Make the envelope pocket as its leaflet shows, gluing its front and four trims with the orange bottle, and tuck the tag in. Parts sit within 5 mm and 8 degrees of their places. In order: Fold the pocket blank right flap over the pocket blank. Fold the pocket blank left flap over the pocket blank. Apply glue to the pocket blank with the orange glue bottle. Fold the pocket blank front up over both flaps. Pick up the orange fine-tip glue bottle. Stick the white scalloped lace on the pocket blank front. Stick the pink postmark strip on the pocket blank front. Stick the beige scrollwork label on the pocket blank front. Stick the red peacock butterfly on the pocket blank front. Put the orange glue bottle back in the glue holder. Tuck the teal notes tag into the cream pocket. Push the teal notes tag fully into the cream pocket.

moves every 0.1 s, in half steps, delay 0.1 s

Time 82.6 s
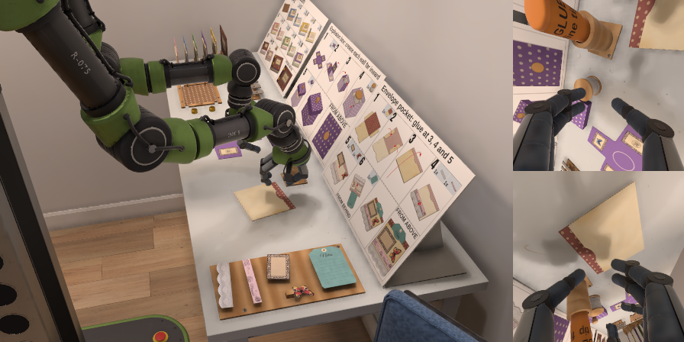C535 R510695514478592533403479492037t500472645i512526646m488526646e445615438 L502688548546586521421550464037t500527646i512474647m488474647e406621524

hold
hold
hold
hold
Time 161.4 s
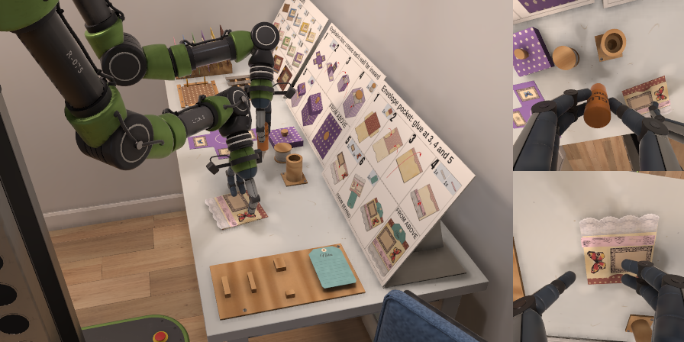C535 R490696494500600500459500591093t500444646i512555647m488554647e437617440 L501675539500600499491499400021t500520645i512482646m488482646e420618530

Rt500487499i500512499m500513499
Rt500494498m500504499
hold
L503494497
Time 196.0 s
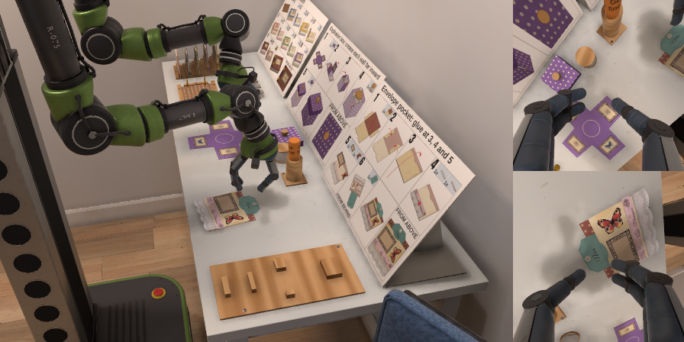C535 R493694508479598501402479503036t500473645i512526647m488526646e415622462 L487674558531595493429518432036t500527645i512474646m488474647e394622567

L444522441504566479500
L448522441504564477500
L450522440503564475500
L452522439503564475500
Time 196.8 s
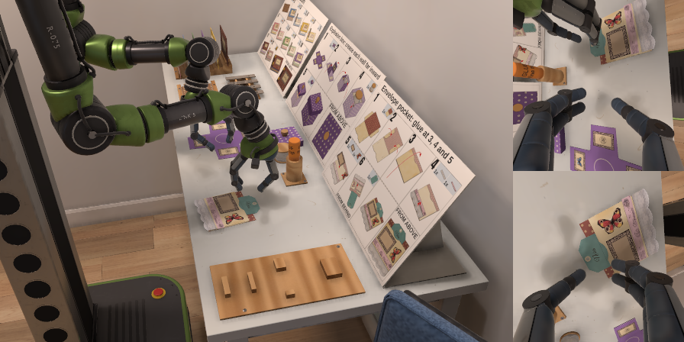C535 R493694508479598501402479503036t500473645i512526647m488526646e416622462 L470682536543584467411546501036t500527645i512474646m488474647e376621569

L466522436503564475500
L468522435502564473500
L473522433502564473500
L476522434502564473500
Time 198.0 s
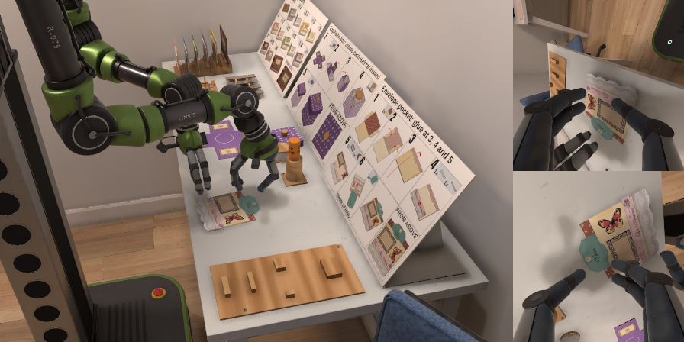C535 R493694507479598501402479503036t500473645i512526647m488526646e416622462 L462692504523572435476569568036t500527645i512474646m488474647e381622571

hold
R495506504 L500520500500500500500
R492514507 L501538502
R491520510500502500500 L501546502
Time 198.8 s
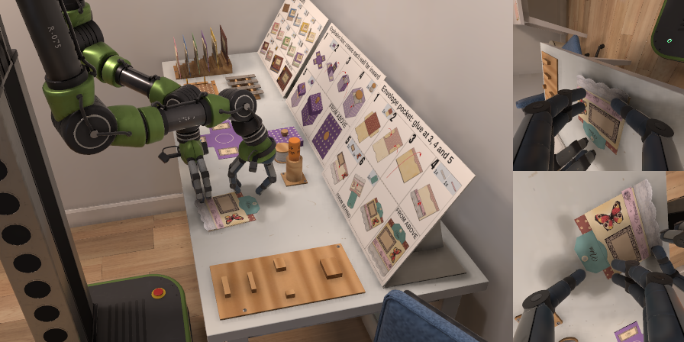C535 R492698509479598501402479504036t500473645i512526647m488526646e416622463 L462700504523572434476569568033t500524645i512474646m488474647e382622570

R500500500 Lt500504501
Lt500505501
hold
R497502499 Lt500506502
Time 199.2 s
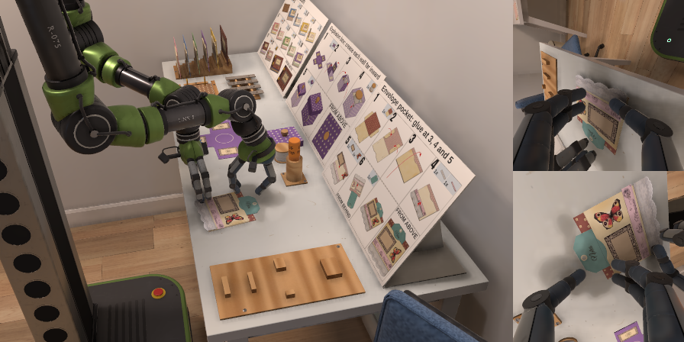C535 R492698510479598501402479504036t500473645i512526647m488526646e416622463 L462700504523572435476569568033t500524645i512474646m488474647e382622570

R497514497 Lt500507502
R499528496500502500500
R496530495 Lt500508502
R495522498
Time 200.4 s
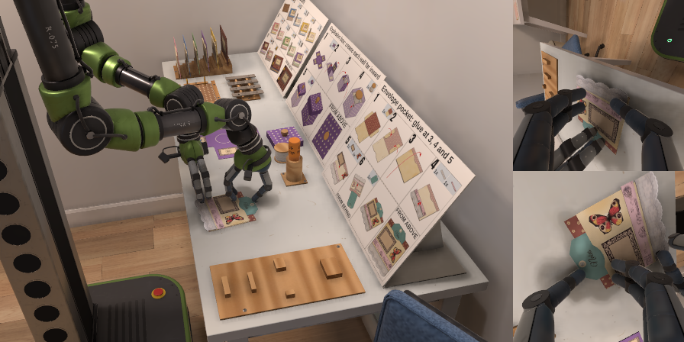C535 R489703508480598501402480505037t500472646i512526647m488526646e414622461 L462700504523572434476570568034t500525645i512474646m488474647e382622570

hold
R492502497
R502498499t500501500 Lt500513502
R510490503
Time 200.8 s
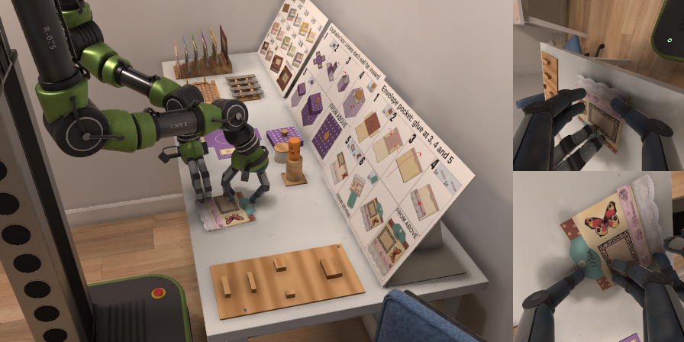C535 R488703508480598501402480505037t500472646i512526647m488526646e413622461 L462699504523572434476570568034t500526645i512474646m488474647e382622570

R512470504 Lt500513502
R510456504
R504462500 Lt500513502
R500478500
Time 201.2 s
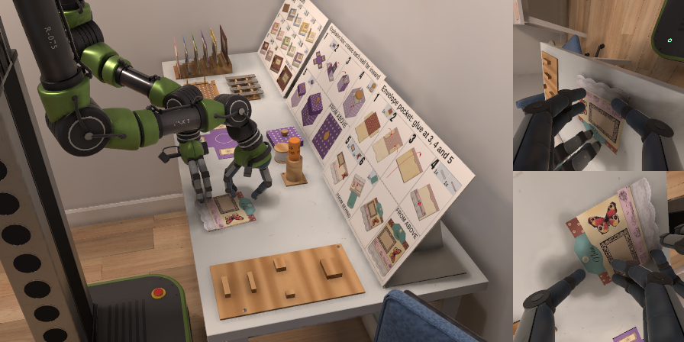C535 R490698508480598501402480505036t500473646i512526647m488526646e414622461 L463699504523572434476570568035t500526645i512474646m488474647e382622570

hold
R498498501 Lt500514502
hold
hold
hold
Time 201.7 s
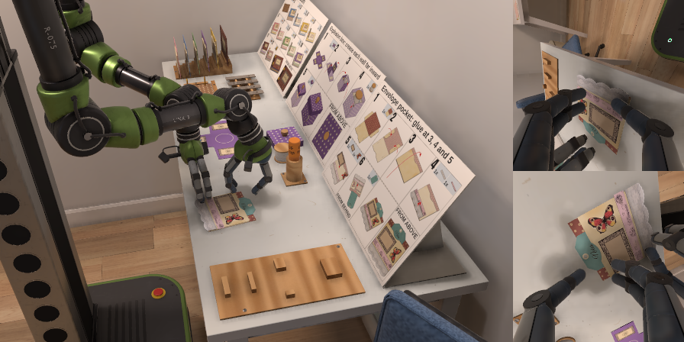C535 R489696508479598501402479505036t500473646i512526647m488526646e414622461 L463699504523572434476570568035t500527645i512474646m488474647e382622570

hold
L497498499
L497490497
L496480501
L496476506500502500500
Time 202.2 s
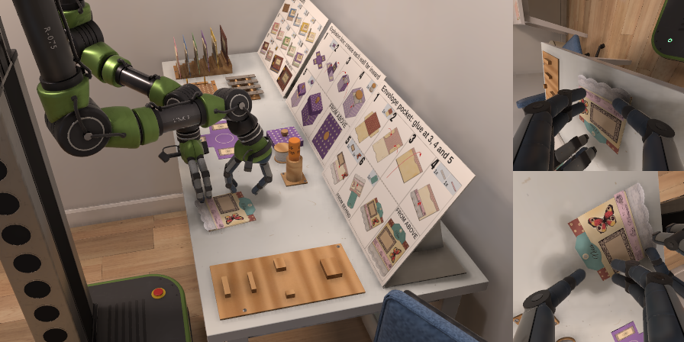C535 R490696508479598501402479505036t500473646i512526647m488526646e414622461 L463698504523572434476570568041t500532647i512474646m488474647e382622570

L497480508t500506500
L497488503t500497499
Lt500490499
Lt500489499
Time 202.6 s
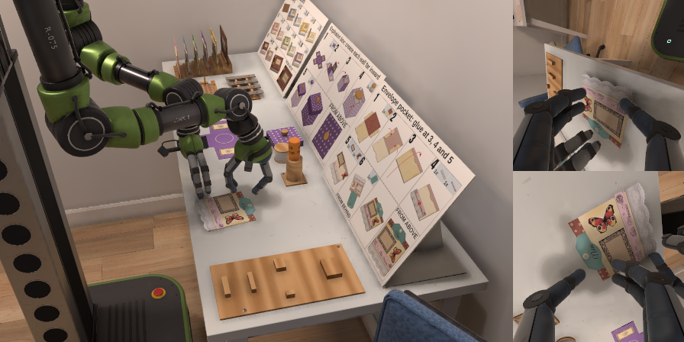C535 R490696508479598501402479505036t500473646i512526647m488526646e413622461 L462695505522572434477569568046t500537647i512474646m488474647e381622570

hold
hold
hold
R505472470t500492500i500508500m500508500 L493472526t500508499i500491500m500491500
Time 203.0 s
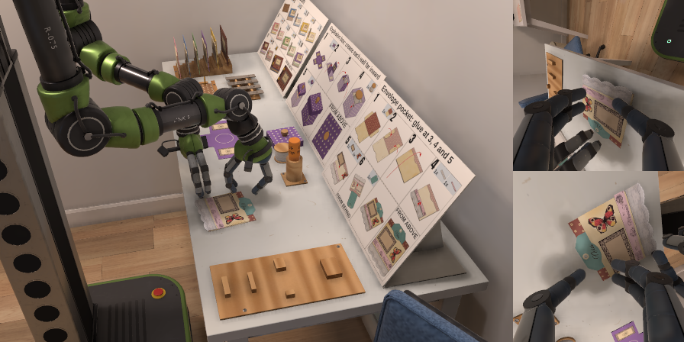C535 R490696508479598501402479505036t500473646i512526647m488526646e413622461 L462695505522572434477570568037t500528646i512474646m488474647e381622570

R510444440t500483500i500517500m500517500 L487444555t500516499i500483500m500483500
R514424417i500515500 L482424574t500515500
R516418412m500510500 L481420576t500509500
R516418412 L482420578i500496500
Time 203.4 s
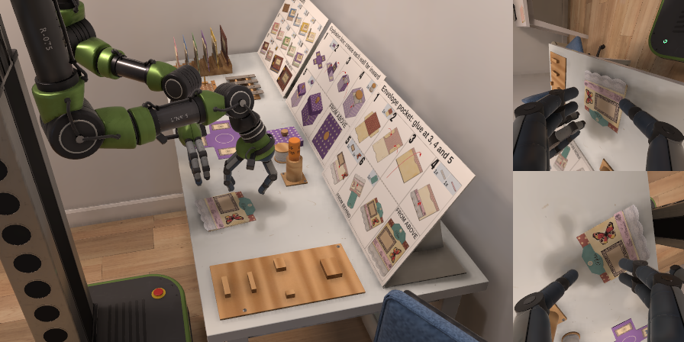C535 R492687498479598501402479505066t500458646i512541647m488541646e409622458 L460686514522572434477570568066t500542646i512460646m488459647e373621573

R517424418 L482424574
R511448442 L488448552
L493474525
hold
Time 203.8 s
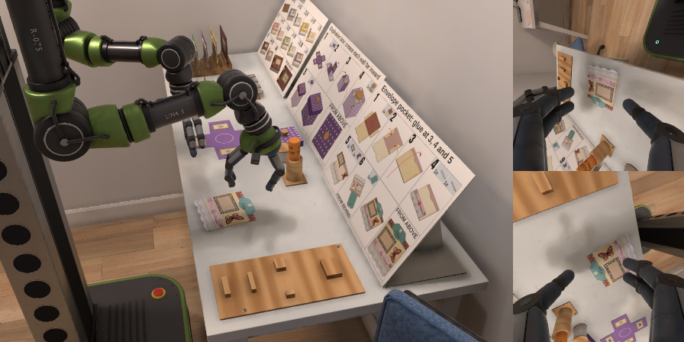C535 R495675485479598502402479505069t500456646i512542647m488543646e407622458 L458674525523572434477570568069t500544645i512458646m488457647e366619573

L498498501
R498498501
hold
hold
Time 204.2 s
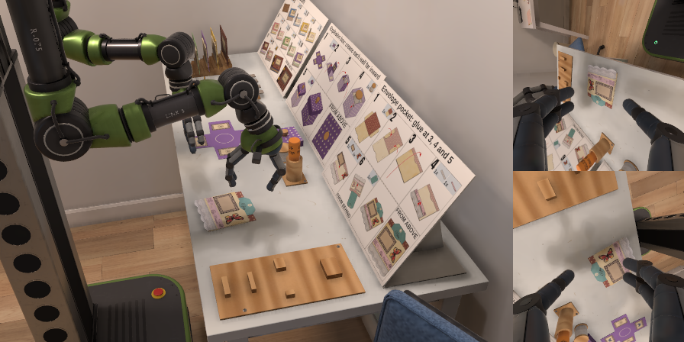C535 R495675485479598501402479505069t500456646i512543647m488543646e407622458 L458674525522572434477570568069t500544645i512458646m488457647e366619573

hold
hold
hold
hold
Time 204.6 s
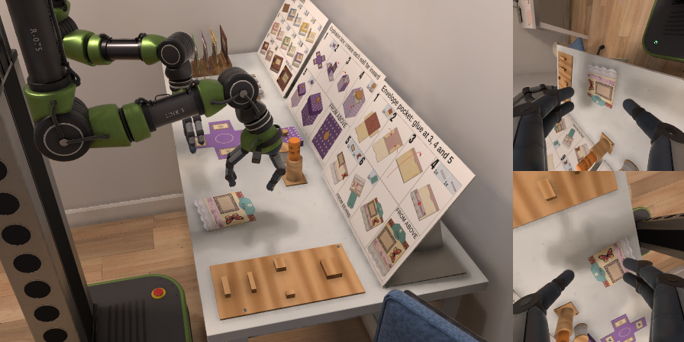C535 R495675485479598501402479505069t500456646i512543647m488543646e407622458 L458674525522572434477570568069t500544645i512458646m488457647e366619573

hold
hold
hold
hold
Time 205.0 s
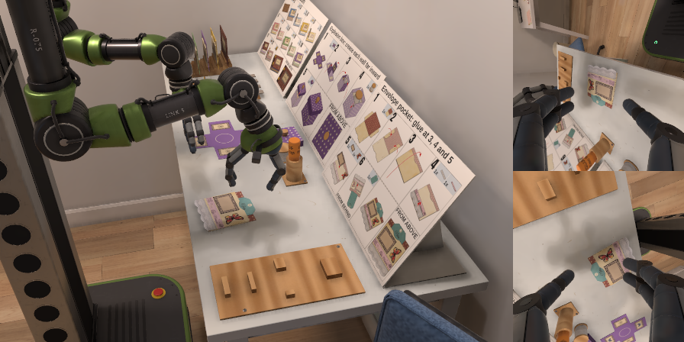C535 R495675485479598501402479505069t500456646i512543647m488543646e407622458 L458674525522572434477570568069t500544645i512458646m488457647e366619573

done
